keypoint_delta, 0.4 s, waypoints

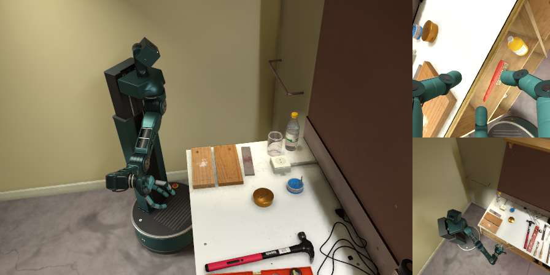R -248 1095 998, 74 67 -6, -68 74 -3, 60, tips 0 -38 153, 33 19 153, -33 19 153. Camera 2096, -4 61 79, 100 7 0

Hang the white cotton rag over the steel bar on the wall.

R500595499502497501496503501t500500500i501500500m499500500
